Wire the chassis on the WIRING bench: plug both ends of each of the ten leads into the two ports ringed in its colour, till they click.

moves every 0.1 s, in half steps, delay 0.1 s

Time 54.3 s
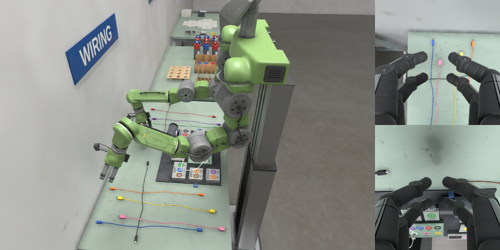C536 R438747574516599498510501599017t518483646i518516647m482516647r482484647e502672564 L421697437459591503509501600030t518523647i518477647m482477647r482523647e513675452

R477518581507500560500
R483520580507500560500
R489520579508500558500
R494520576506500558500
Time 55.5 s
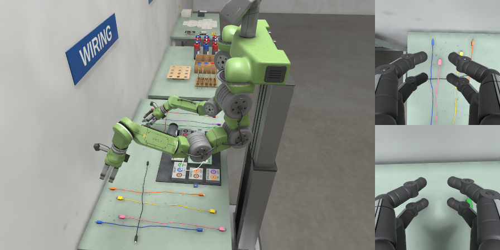C536 R432758618420560507509501600029t518477646i518523647m482523647r482477647e541699568 L421697437459591503509500600030t518523647i518477647m482477647r482523647e513675452

R519514542503500527500
R521514542503500527500
R523514543503500527500
R523510541504502525500
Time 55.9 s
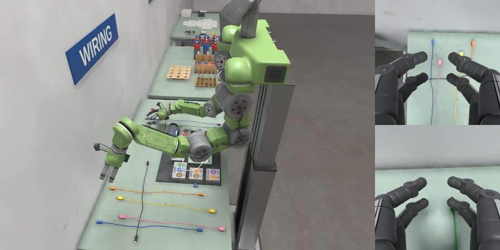C536 R436761628410543508509501600029t518477646i518523647m482523647r482477647e541703571 L421697437459591503509500600030t518523647i518477647m482477647r482523647e513675452

R519506532503502519500
R513502519502500513500
R507500507
hold
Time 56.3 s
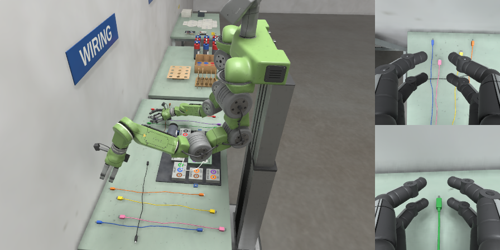C536 R439762634405531509510501600029t518477646i518523647m482523647r482477647e540704576 L421697437459591503509501600030t518523647i518477647m482477647r482523647e513675452

hold
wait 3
R502496498
hold
hold
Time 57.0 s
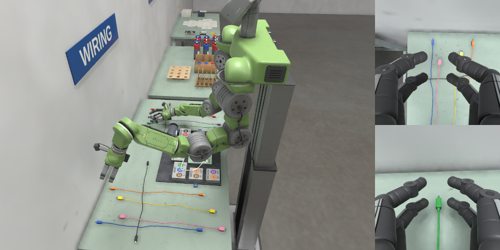C536 R439762634405531509510500600029t518477646i518523647m482523647r482477647e540704576 L421697437459591503509501600030t518523647i518477647m482477647r482523647e513675452

hold
R496518499502502500500t500505500i500495500m500494500r500505500
R492536501502504500500
R492538501t500505500i500495500m500494500r500505500
R496532501t500503499i500494498m500494498r500506498
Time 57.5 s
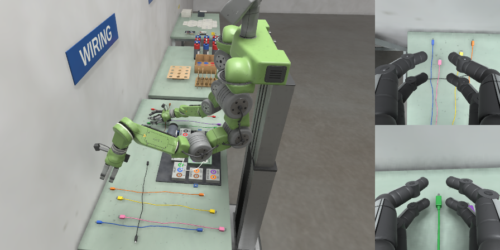C536 R438766634405531511511500599023t518481646i518519647m482519647r482480647e538703578 L421697437459591503509501600030t518523647i518477647m482477647r482523647e513675452

R500524500t500513495i500480492m500481492r500520492
R502514498t500503499i500495498m500495498r500505498
Rt500508498i500488496m500488496r500511496
R502502498t500494503i500510504m500509504r500492504
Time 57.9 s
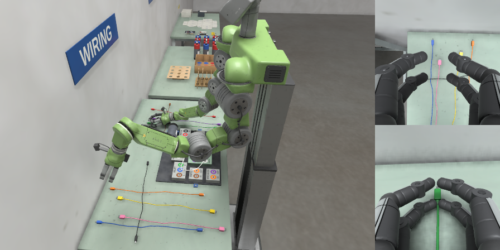C536 R437772634405531511511500599000t518490644i518506642m482509643r482491643e534702582 L421697437459591503509501600030t518523647i518477647m482477647r482523647e513675452

Rm500510504r500491504
R502502498m500512504r500489504
Rm500509503r500491503
R502502498m500507501r500493502
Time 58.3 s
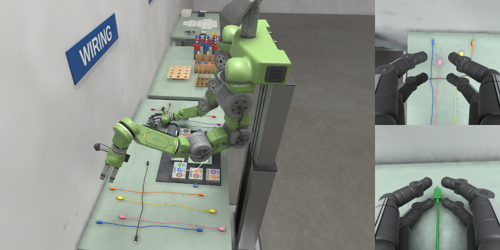C536 R437771634405531511511499599014t518485646i518514646m482515647r482486646e534702583 L421697437459591503509500600030t518523647i518477647m482477647r482523647e513675452

Rm500505501r500494502
R502500498
Rt500501500m500501500r500498501
Rt500505500i500496500m500493499r500506499
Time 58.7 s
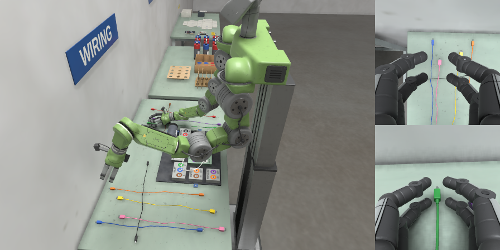C536 R437771634406531511511499599016t518484647i518516646m482520648r482482648e534702582 L421697437459591503509501600030t518523647i518477647m482477647r482523647e513675452

Rr500507499
Rt500505500i500496500m500493499r500508499
Rt500505500i500496500m500494499r500507499
Rt500505500i500496500m500494500r500506499
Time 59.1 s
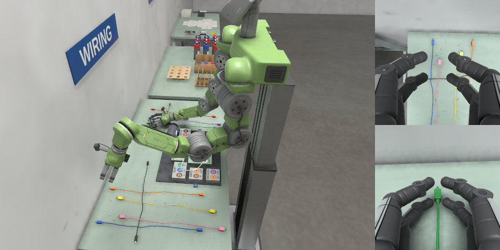C536 R437771634406531511511500599007t518489647i518512646m482514647r482487647e534702582 L421697437459591503509501600030t518523647i518477647m482477647r482523647e513675452

Rt500505500i500496500m500495500r500506499
Ri500496500m500495500r500506500
Ri500495500m500499500r500501500
Rt500503499i500496499m500495498r500505498
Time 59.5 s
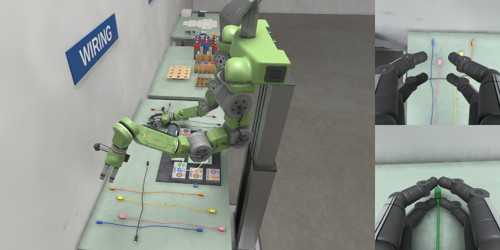C536 R437771634406531511511500599000t518494647i518509647m482510647r482491647e534702582 L421697437459591503509501600030t518523647i518477647m482477647r482523647e513675452

Rt500515492i500480489m500478488r500522488
Rt500528482i500462473m500460472r500540472
Rt500538469i500451453m500449452r500551452
Rt500538469i500451452m500449451r500551451
R502494498t500537469
R502486498
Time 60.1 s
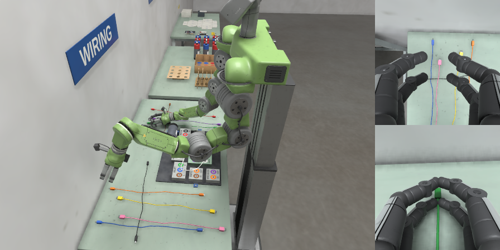C536 R437771634406531511511500599000t518498645i518506646m482508646r482493646e534702582 L421697437459591503509501600030t518523647i518477647m482477647r482523647e513675452

R500470500
R500458500t500536470
R503460496500496498500
R503472494499494496500
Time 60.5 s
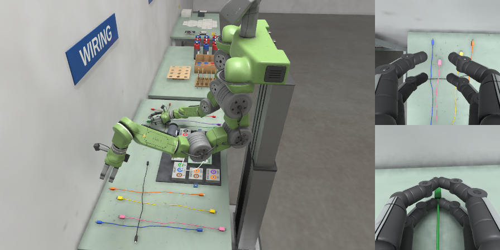C536 R437767634406531511511500599000t518498645i518506646m482508646r482493646e537703578 L421697437459591503509501600030t518523647i518477647m482477647r482523647e513675452

R503476492499490492500
R506474491499486486500e509500494
R509462485500480480500e507498493
R512456478501472472500e502494500
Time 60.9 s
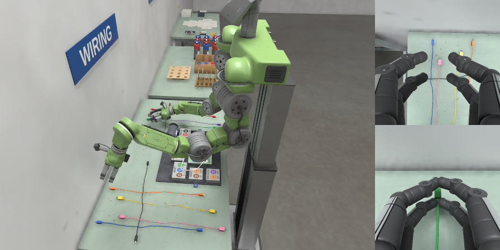C536 R438762633407536505506500600000t518498645i518506646m482508646r482493646e540703576 L421697437459591503509501600030t518523647i518477647m482477647r482523647e513675452

R516452470503464464500
R519452465506460456500
R522456459508458455500
R522462455512458455500
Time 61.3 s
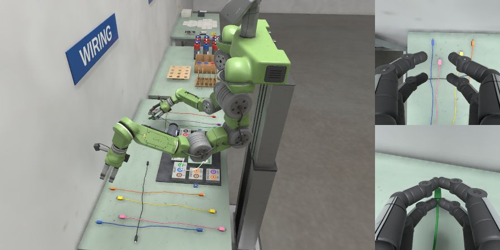C536 R441752626421560485480499598000t518498645i518506646m482508646r482493646e539701577 L421697437459591503509501600030t518523647i518477647m482477647r482523647e513675452

R523466453516458458500
R524470449518456459500
R526474446522456459500
R529478444523456462500
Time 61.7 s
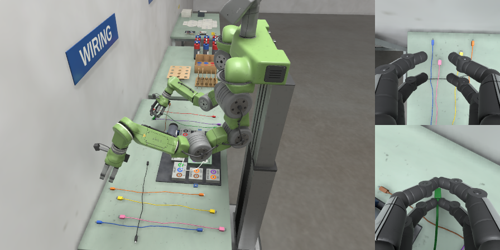C536 R447746616450583474452499588000t518498645i518506646m482508646r482493646e533696578 L421697437459591503509501600030t518523647i518477647m482477647r482523647e513675452

R529482440527456464500
R532484439529456467500
R536488436530456469500
R538490436534456472500
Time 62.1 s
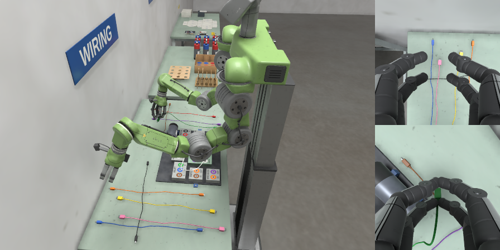C536 R454742605482597482428499569000t518498645i518506646m482508646r482493646e530693574 L421697437459591503509501600030t518523647i518477647m482477647r482523647e513675452

R541492432535454474500e514510458
R545494431537454478500
R550498428538454481500
R555500425537454485500
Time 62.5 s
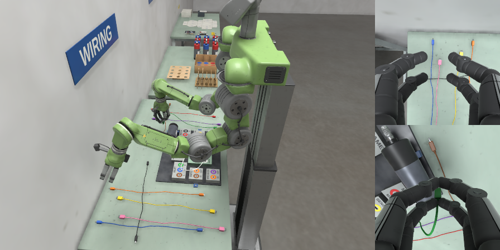C536 R463741592502600507410499543000t518498645i518506646m482508646r482493646e534695565 L421698437459591503509501600030t518523647i518477647m482477647r482523647e513676452

R565502414528458489500
R575504404518466493500
R580506397509478498500
R580510395502490498500
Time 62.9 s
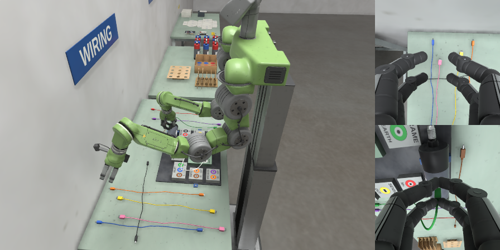C536 R474740577504596529401499516000t518498645i518506646m482508646r482493646e549697558 L421697437459591503509501600030t518523647i518477647m482477647r482523647e513675452

R564512416
R543510445
R520508471
R506504489
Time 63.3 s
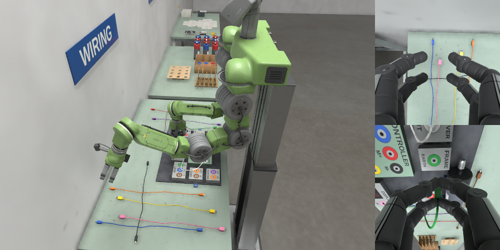C536 R489742557502595533400499509000t518498645i518506646m482508646r482493646e560695561 L421697437459591503509500600030t518523647i518477647m482477647r482523647e513675452

hold
R504500501498500500500
hold
hold
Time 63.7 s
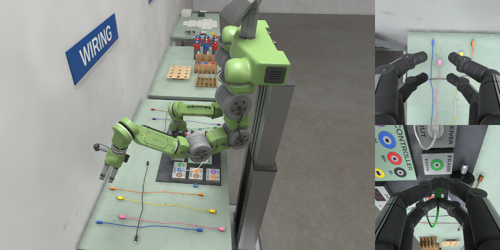C536 R490743555503595531400500509000t518498645i518506646m482508646r482493646e560695561 L420698437459591503509500600030t518523647i518477647m482477647r482523647e513675452

hold
R501536496498500500500
R499572492
R499572492
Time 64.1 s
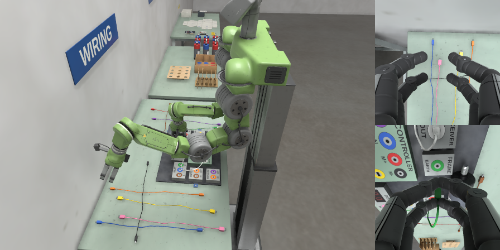C536 R490746555503595531400500509000t518498645i518506646m482508646r482493646e560696561 L421697437459591503509500600030t518523647i518477647m482477647r482523647e513675452

R501552496
R502534498
R504524501
R504518501
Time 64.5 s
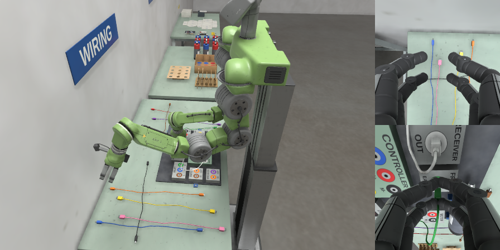C536 R490758554503595531400501509000t518498645i518506646m482508646r482493646e560699561 L421697437459591503509500600030t518523647i518477647m482477647r482523647e513675452

R502514500
R502510500
R504510501
hold
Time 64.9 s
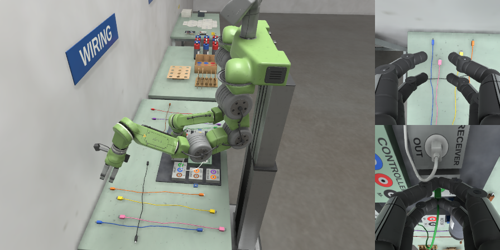C536 R490761554503595531400500509000t518498645i518506646m482508646r482493646e560699561 L421697437459591503509500600030t518523647i518477647m482477647r482523647e513675452

hold
hold
hold
R504510503
R504514503
